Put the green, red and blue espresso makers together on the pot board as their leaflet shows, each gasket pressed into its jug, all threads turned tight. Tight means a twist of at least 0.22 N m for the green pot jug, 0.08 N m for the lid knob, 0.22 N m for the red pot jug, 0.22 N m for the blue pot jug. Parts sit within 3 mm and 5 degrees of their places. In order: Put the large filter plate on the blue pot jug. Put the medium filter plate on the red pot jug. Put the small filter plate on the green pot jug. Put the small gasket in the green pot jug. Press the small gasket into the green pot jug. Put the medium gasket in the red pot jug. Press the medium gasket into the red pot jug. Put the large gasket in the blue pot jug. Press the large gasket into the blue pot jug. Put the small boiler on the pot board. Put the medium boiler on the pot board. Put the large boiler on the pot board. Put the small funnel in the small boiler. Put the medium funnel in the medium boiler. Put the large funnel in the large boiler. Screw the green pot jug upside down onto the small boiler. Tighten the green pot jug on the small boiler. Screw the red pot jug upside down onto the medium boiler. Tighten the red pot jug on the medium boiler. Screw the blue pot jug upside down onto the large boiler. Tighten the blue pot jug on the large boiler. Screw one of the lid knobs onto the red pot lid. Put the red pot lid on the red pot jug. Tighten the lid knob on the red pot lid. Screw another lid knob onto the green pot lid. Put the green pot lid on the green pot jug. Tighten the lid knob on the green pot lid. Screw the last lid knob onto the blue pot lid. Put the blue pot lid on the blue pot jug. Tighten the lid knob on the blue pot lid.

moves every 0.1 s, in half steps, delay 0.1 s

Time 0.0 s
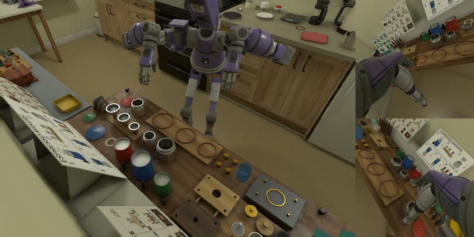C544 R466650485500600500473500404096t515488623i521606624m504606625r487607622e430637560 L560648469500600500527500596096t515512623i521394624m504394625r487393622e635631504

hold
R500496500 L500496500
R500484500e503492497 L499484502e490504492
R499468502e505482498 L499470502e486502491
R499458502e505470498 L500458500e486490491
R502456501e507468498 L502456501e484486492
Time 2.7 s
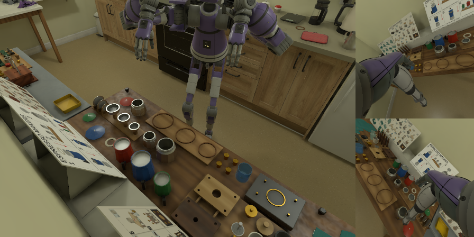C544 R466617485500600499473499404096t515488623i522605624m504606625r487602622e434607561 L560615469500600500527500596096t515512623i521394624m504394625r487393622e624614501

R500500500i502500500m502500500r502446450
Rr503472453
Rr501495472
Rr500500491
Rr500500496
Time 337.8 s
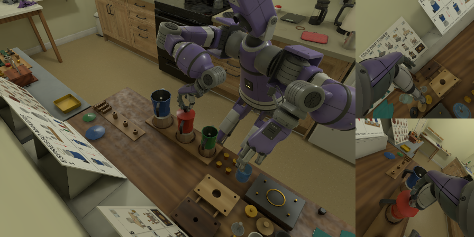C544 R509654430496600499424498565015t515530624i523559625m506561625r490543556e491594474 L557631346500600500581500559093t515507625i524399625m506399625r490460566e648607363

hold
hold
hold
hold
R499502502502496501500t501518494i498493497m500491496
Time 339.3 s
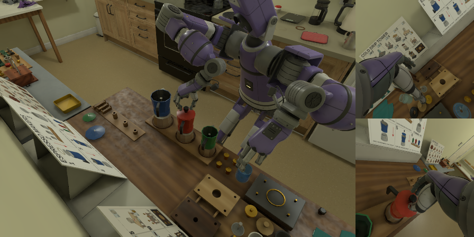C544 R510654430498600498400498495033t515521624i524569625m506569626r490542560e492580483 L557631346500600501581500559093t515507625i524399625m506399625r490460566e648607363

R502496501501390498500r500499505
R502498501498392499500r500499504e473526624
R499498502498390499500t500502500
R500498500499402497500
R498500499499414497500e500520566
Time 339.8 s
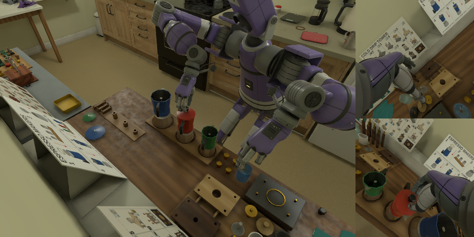C544 R510654430501600499454499411031t515523624i524569625m506570626r490540566e484585514 L557631346500600500581500559093t515507625i524399625m506399625r490460566e648607363

R498500499499420497500
R498498499499426497500
R497498497499430497500e492530510
R497498497499432497500e483564500
R499500497501420498500e479592482 Le501502498
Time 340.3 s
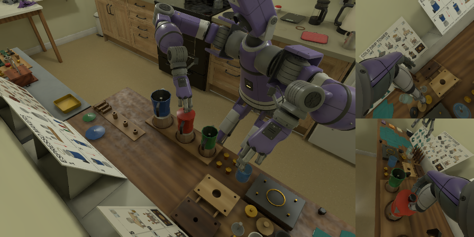C544 R510653430503600500517499401031t515524624i524569625m506570626r490540566e483590524 L557631346500600500581500559093t515507625i524399625m506399625r490460566e648607363

R500502500500410500500
R500502500500400500500
R500500500501394498500
R501500498501390498500
R501500498500390500500e508512393
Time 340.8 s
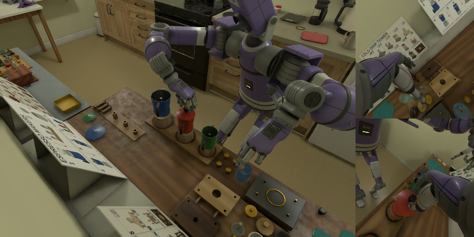C544 R510653430503600503591498459031t515524624i524569625m506570626r490540566e479607511 L557631346500600500581500559093t515507625i524399625m506399625r490460566e648607363

R500500500502390501500e517492392
R502500501502388501500
R500502500501388503500e530480404
R500502500501390503500e537444415
R498498499503424503500e531440443
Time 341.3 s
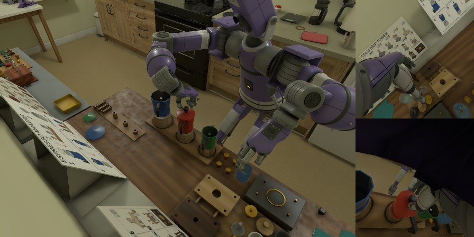C544 R510654430501600504581497558031t515524624i524569625m506570626r490540566e484607485 L557631346500600500581500559093t515507625i524399625m506399625r490460566e648608363

R498498499502466505500
hold
R497500501499500502500
hold
Re498510499
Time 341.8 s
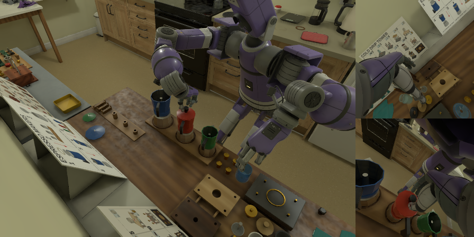C544 R510653430499600505564497577031t515524624i524569625m506570626r490540566e488600477 L557631346500600500581500559093t515507625i524399625m506399625r490460566e648608363

Re496526499
Re495536502
Re496540499
hold
R500500500
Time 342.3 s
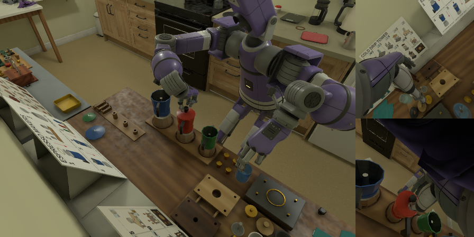C544 R510654430499600505564497576031t515524624i524569625m506570626r490540566e487607478 L557631346500600500581500559093t515507625i524399625m506399625r490460566e648608363

hold
hold
Rt500501500i500498500m500497500
Rt500504500i500495500m500494500
hold
R500500500500502500500t500504500i500495500m500494500
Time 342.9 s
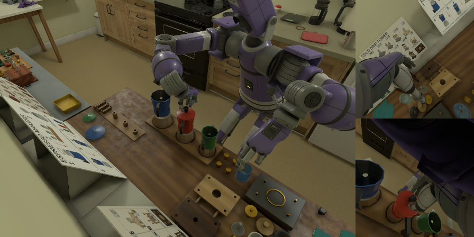C544 R510653430499600505564497576025t515526624i524566625m506566626r490540566e487608478 L557631346500600500581500559093t515507625i524399625m506399625r490460566e648608363

Rt500503500i500495500m500494500
R500500500500504500500t500503500i500495500m500494499
R500502500500510500500t500499500i500495500m500500499
R500504500500540500500i500495500
R501504498500574500500i500495500
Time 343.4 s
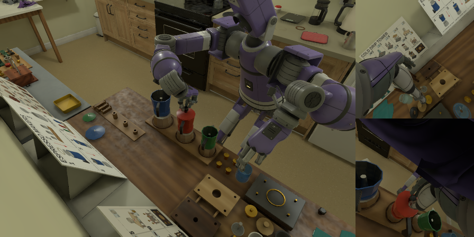C544 R510654430499600505571498571019t515527624i524559625m506562626r490540566e487608478 L557631346500600500581500559093t515507625i524399625m506399625r490460566e648608363

R500502500500590500500t501508499i499498499m500495499
R500502500500596500500t502516496i499497498m500491497r500500497
R500502500498596499500t503523494i498494497m499488496
R498502499498594499500t502521493m499488495r500500497
R498502499498596499500i498492497m499487495r500500497
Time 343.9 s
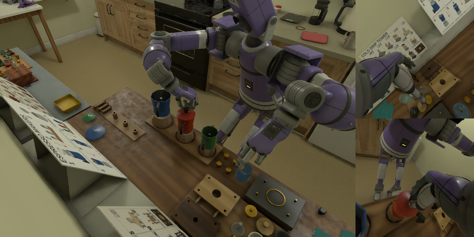C544 R510654430502600504600498493016t515530624i524558625m506563626r490540563e481611496 L557631346500600501581500559093t515507625i524399625m506399625r490460566e648608363

R499504497498596499500t501519494r500500497
R498504499500594500500
R498504499500596500500r500500497
R498504499498594499500
R498504499498594499500
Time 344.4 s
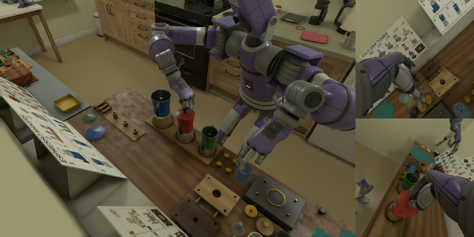C544 R510654430504600502563499423015t515530624i523557625m506563626r490540560e480610518 L557631346500600501581500559093t515507625i524399625m506399625r490460566e648608363

R497506501499594502500r500501498
R497504501499588502500
R498504499498556499500
R498504499500522500500r500501499
hold
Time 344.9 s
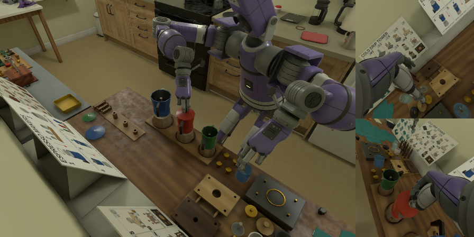C544 R510654429504600497491497400015t515529624i523557625m506562626r490541557e481605525 L557631346500600501581500559093t515507625i524399625m506399625r490460566e648608363

hold
Rt501522493i499492497m500486494r499501499
R498506499t501524492i499491497m500485494
R498510499t501524491m499485493
R498510499500512500500t501525491
R497512501500528500500
R496512501502534501500t502524491
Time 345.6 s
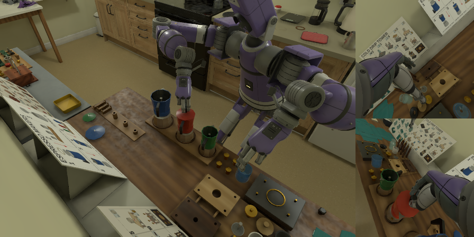C544 R511654429504600496485497401014t514530624i524556625m505562625r489543555e481605524 L557631346500600500581500559093t515507625i524399625m506399625r490460566e648608363

R496512499502536501500
R496512501502538501500
R496512501502538501500
R496512501502536501500
R497514501502536501500t506524492m500484494
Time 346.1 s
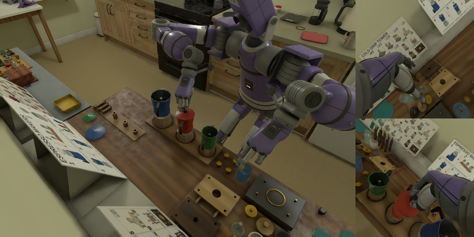C544 R510654429503600495456497410013t512530623i524555624m505563625r489543555e480605518 L557631346500600500581500559093t515507625i524399625m506399625r490460566e648608363

R497514501502536501500
R496512501502536501500
R495512502502530501500
R495512502502520501500t509524492i498495498m500483493
R497512503502514501500
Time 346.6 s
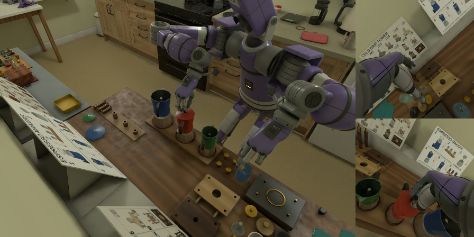C544 R510655429501600494430497429013t510531623i524554624m505563626r489543555e480605508 L557631346500600500581500559093t515507625i524399625m506399625r490460566e648608363

R497512503502512501500
R497512503503512499500t510524492
R497512501503514499500
R497512503504514501500t511524491m499483492
R497512503502512501500
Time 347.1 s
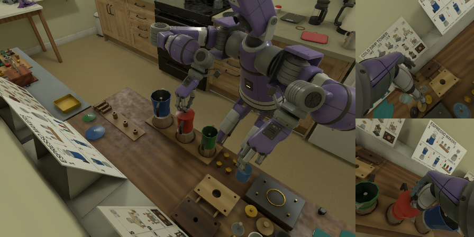C544 R510655429500600494421496439012t511531623i523554624m506563626r489543555e480605504 L557631346500600500581500559093t515507625i524399625m506399625r490460566e648608363

R497512503503512499500
R498500499500496500500
hold
R497502501
hold
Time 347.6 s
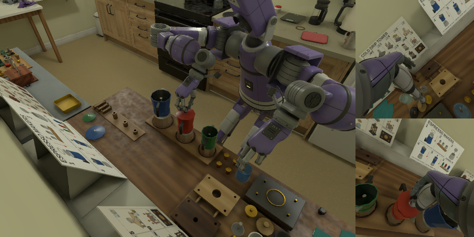C544 R510654429500600493419496441013t518531624i523555624m506562625r489543555e480605503 L557631346500600500581500559093t515507625i524399625m506399625r490460566e648608363

Rt502523492i498492497
R500500500t501519494i498494498m499488495
R506498502t499513497i499498499m500492497
R509496503t499511497
Rt498510497i500498499m501493497
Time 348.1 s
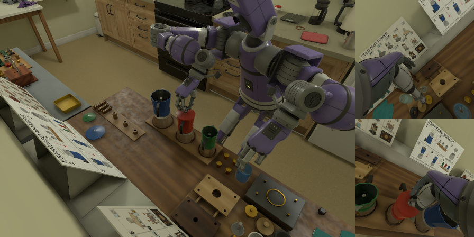C544 R510654429500600494419496441013t519531624i523556625m505561625r489543555e480605503 L557631346500600500581500559093t515507625i524399625m506399625r490460566e648608363

hold
Rt499509497i499498499
Rt499509498i499499500
hold
hold
Rt498510497
